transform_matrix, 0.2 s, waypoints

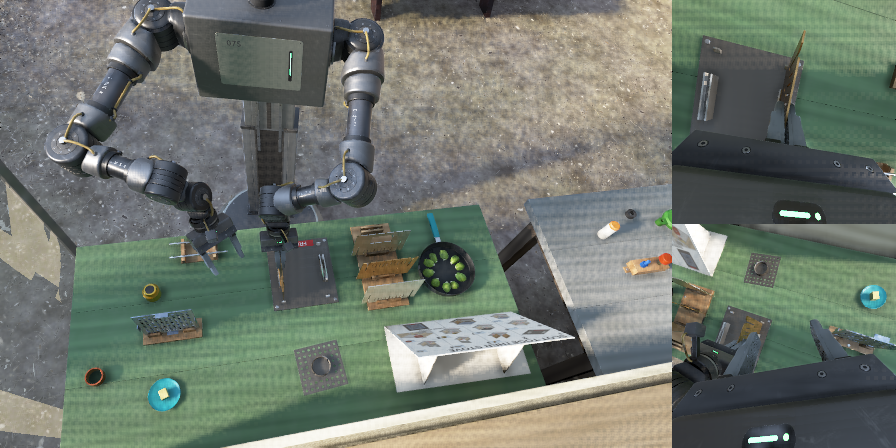R 574 -55 318, 43 38 -82, 66 -75 0, 70. L 487 80 121, 42 9 -90, 19 -98 -1, 2. Base. Camera 1062 110 1460, -48 9 -87, -1 99 11
right matrix: 0.613 0.661 0.433 0.574 0.540 -0.750 0.382 -0.055 0.577 -0.001 -0.817 0.318; gripper: 0.070
left matrix: 0.889 0.190 0.417 0.487 0.169 -0.982 0.086 0.080 0.426 -0.005 -0.905 0.121; gripper: 0.002
base: 0.000 0.000 0.000

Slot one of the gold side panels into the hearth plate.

right matrix: 0.613 0.661 0.433 0.574 0.540 -0.750 0.382 -0.055 0.577 0.000 -0.817 0.318
left matrix: 0.889 0.190 0.417 0.487 0.169 -0.982 0.085 0.080 0.425 -0.005 -0.905 0.121; gripper: 0.030
